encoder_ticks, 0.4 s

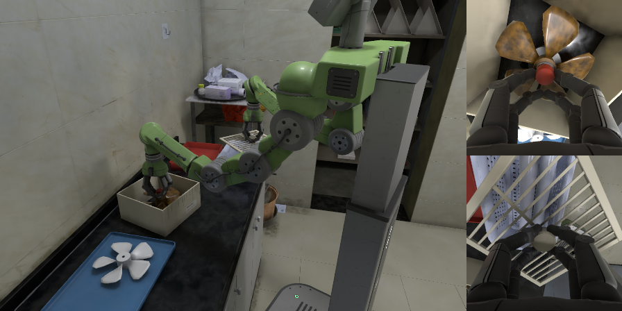R joints 10 -11 93 34 112 157 -108, 506 -273 196, 0 0 -100, -87 -50 0, 6, tips 20 -10 145, 18 12 145, -18 8 145, -18 -10 145. L joints 3 37 11 63 123 145 147, 629 227 102, 0 0 -100, -89 -46 0, 25, tips 18 21 147, 18 -20 147, -18 -8 142, -18 7 142. Torso joints 644. Base. Camera -236 938 788, 52 -74 -43, -82 -58 0
2164,1927,3104,2435,3322,3837,818,6,20,-10,145,18,12,145,-18,8,145,-18,-10,145,2084,2468,2175,2765,3445,3692,3716,25,18,21,147,18,-20,147,-18,-8,142,-18,7,142,644,0,0,2048

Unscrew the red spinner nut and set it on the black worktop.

2164,1927,3105,2434,3322,3838,818,0,16,14,132,23,-29,115,-13,-28,117,-13,26,122,2084,2483,2192,2712,3474,3651,3421,36,18,27,147,18,-27,147,-18,-18,144,-18,18,144,644,0,0,2048
